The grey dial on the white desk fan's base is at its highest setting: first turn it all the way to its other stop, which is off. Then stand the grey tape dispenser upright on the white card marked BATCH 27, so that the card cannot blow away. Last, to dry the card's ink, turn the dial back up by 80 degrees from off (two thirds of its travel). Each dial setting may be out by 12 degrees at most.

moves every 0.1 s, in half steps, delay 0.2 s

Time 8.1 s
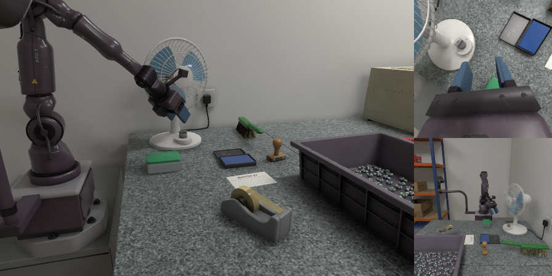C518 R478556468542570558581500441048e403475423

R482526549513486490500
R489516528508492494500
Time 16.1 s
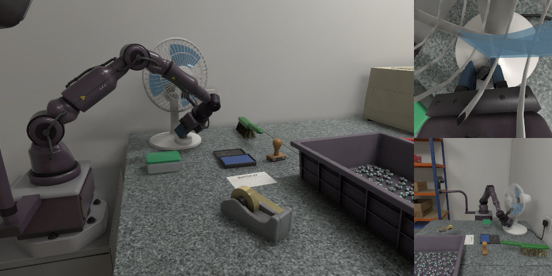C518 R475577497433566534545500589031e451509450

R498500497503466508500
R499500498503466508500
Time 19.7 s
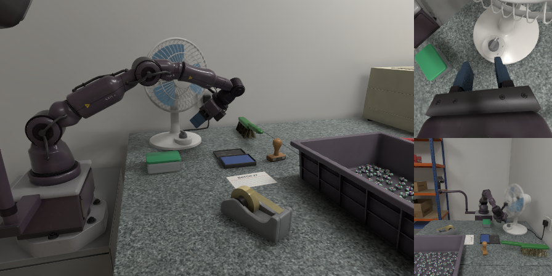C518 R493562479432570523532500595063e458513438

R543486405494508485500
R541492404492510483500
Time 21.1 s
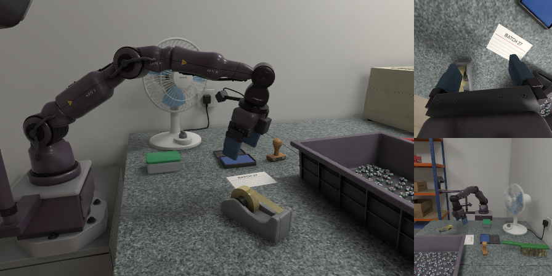C518 R524562399486598511561500579094e458509409

R531512399482514479500
R529510403482514479500
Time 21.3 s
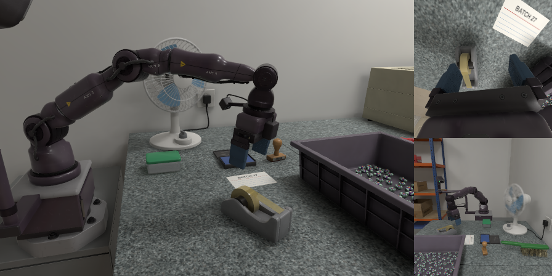C518 R528563388494600505565500576094e458512406

R527510412483514480500
R523508428486512485500
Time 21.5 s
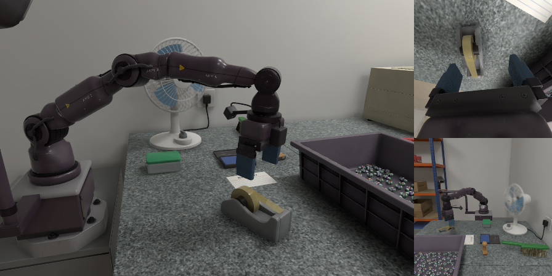C518 R530564379500600500568500573094e459514402

R517506450490508490500
R508504477
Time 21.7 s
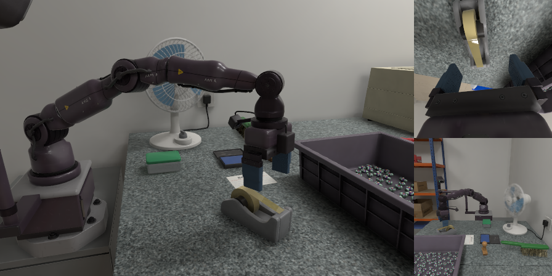C518 R533565370506600494572500570094e460517399

hold
hold
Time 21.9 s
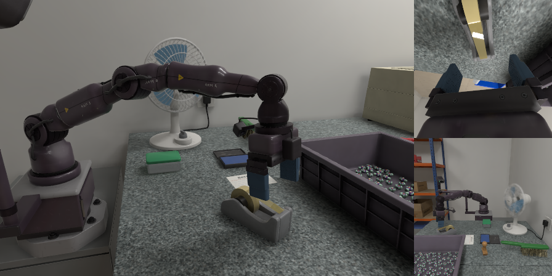C518 R534566365509599490573500568094e460519398

hold
hold
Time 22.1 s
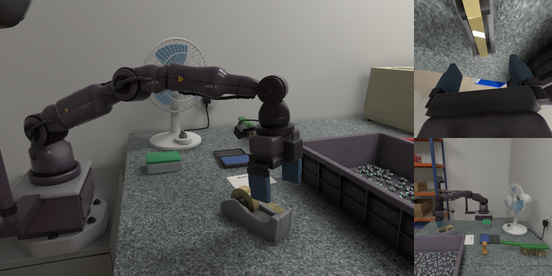C518 R534566365509599490573500568094e460519398

R486508518
R471520534
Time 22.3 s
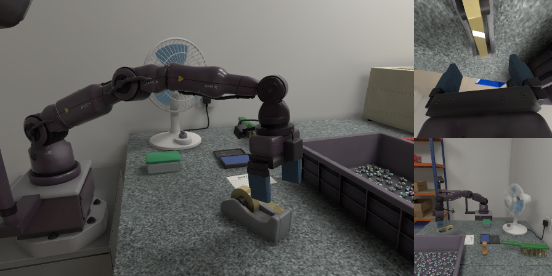C518 R534566365509599490573500568094e460519398

R463536540e476440541
R464552539
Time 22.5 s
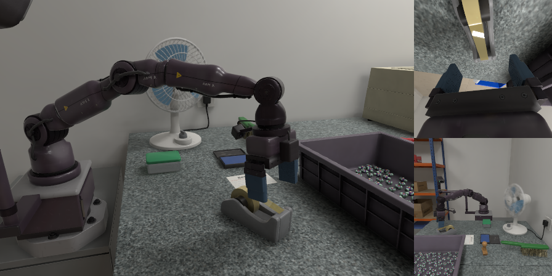C518 R531568369509599490573500568094e457512401

R476560525
R488560511
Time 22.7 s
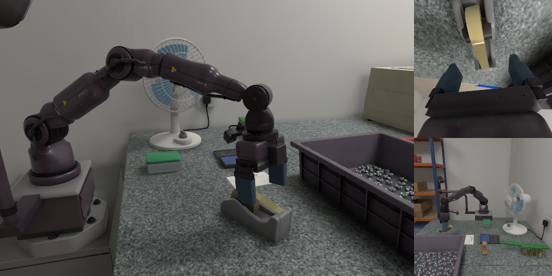C518 R527575374510599490573500568094e455507406

R496550505
R500536503
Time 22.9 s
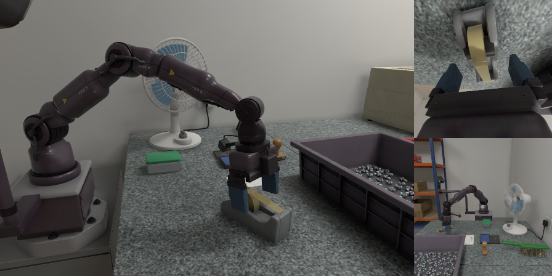C518 R526582375509599490573500568094e456507406

R500520500
hold
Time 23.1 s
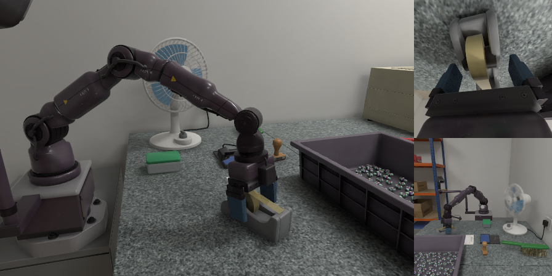C518 R526585375509599490573500568094e457509406

hold
R499498498499500498460
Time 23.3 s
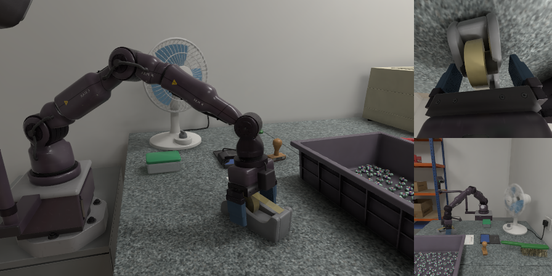C518 R526586375509599490573500568094e457509406

R500498500499500498460
R500500500500500500460
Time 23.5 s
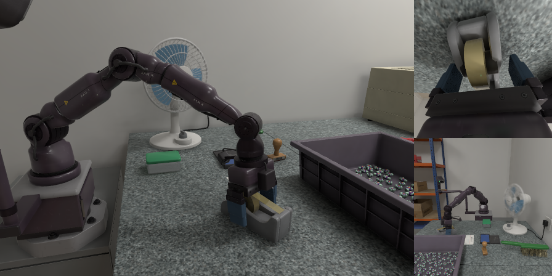C518 R526585375510599490573500568069e457509406

R500500500500500500470
R499498498
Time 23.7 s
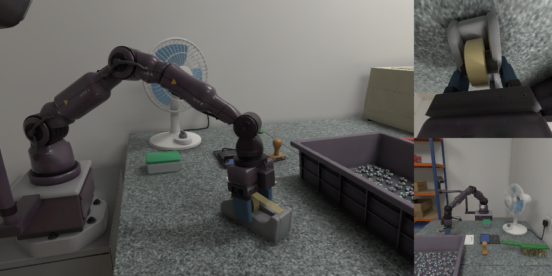C518 R526585375510599490573500568058e457509406

R500486500
R500470503
R503452510500500500500
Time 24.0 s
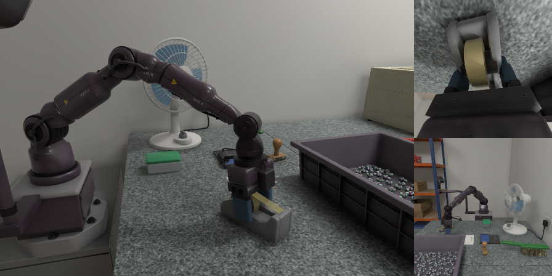C518 R526585375510599490573500568058e456508406

R504440522
R504444532
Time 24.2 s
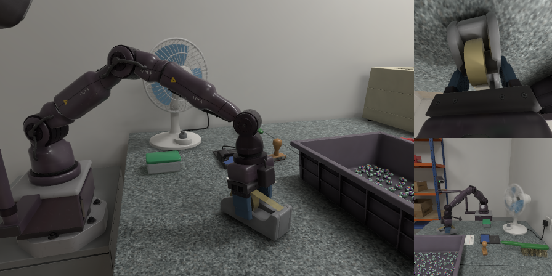C518 R526582376510599490573500568058e455507407

R504458535
R502478523
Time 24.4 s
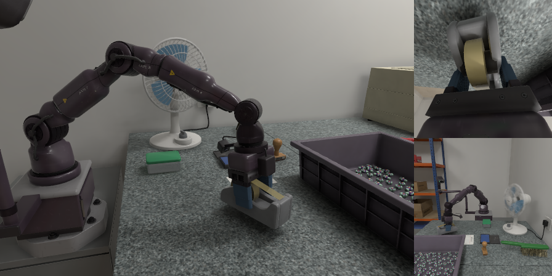C518 R526574379510599490573500568058e454504409

hold
hold
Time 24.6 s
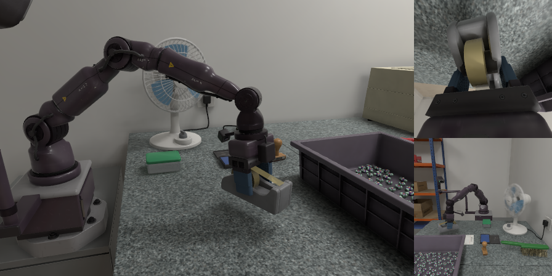C518 R527572382510599490573500568058e453503410

hold
R506496508500490500500
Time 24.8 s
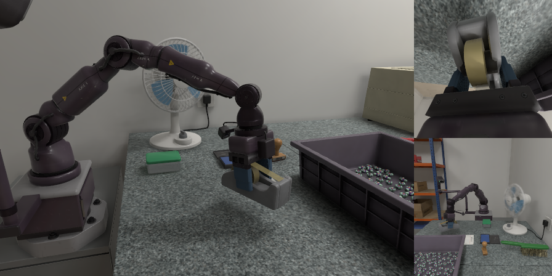C518 R527572382509599490573500568058e453503410

R509496516500480500500
R513496520500476500500
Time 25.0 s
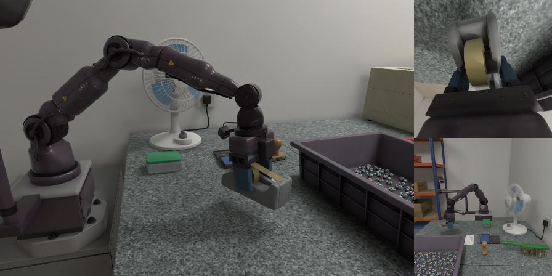C518 R527572384510599490570500572058e453503410

R514498525500472500500
R513498528500468500500
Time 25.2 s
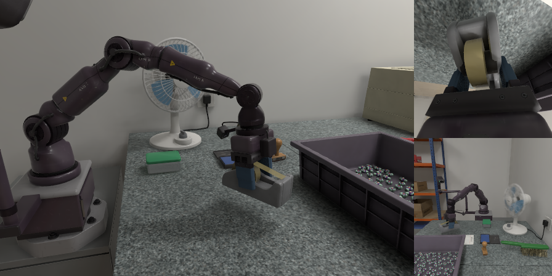C518 R529572386511599491562500578058e454504410

R513498530500468500500
R512498533499468498500
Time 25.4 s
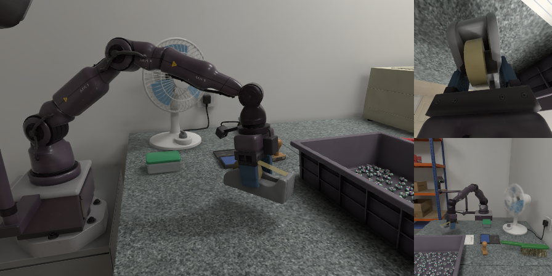C518 R530572388511599493554500584058e454504410

R512498536500466497500
R510498537500466500500
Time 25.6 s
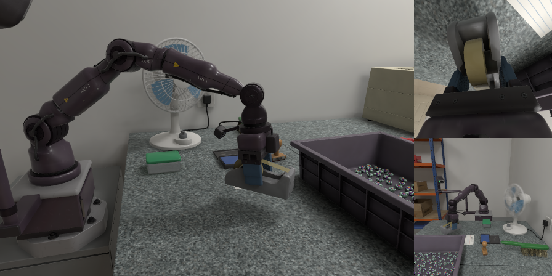C518 R532572393513599494540500592058e454504411

R508498537501468502500e500504483
R505498544500468500500e495504464
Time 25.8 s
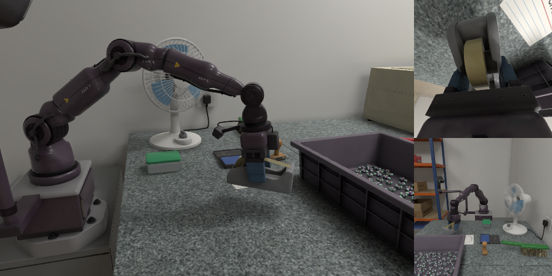C518 R533572396513599495531500595058e455505411

R505496544499466498500e496504461
R501498552502466499500e498508467
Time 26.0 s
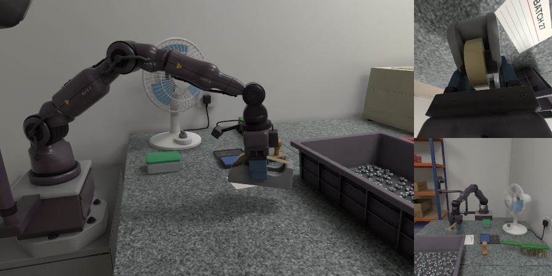C518 R533573402514599497515500599058e454505407

R498498554503468500500e499510468
R494498559500466500500e502512473
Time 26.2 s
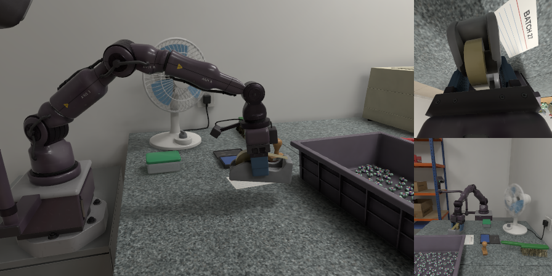C518 R534573406514599499505500600058e454506404

R493498560500466500500e504516475
R493508558502470499500e509522478
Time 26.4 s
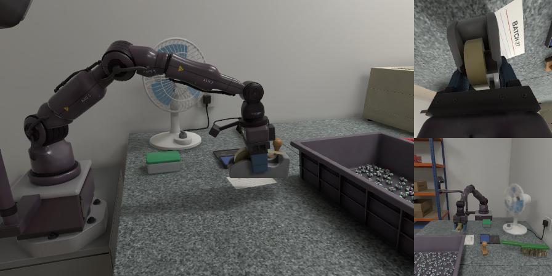C518 R533573413514599501492500600058e454507401

R494518549502474499500e511526482
R496532535502482499500e513526490
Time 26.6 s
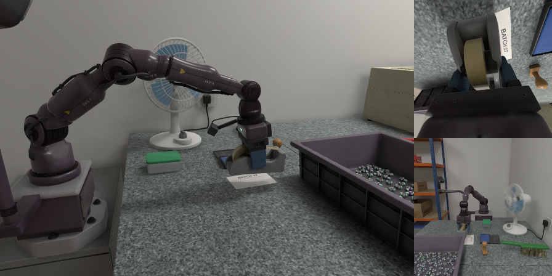C518 R532575420514599503478500597058e455510398

R497544520500490500500
R499540508
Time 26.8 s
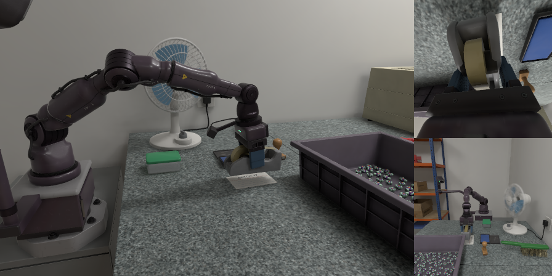C518 R532579423514599504472500596058e456513397

R500528503
R500514500
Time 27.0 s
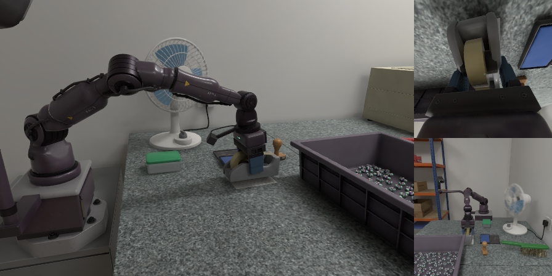C518 R532584424514599504471500596058e457515397

R500504500
hold
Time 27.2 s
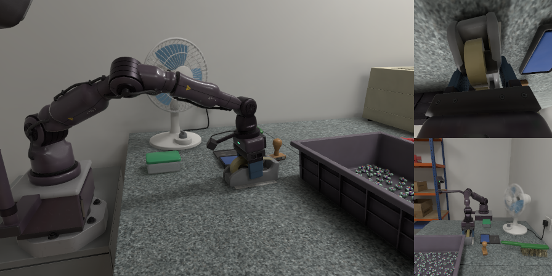C518 R532585424514599504471500596058e458515397

R500500500500500500500
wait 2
R500496500
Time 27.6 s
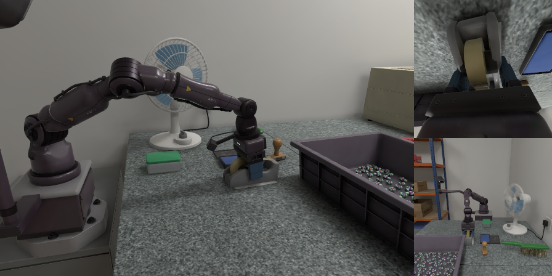C518 R532585424514599504471500596058e458516397

R500496500500500500500
hold
hold
R500500500500500500528
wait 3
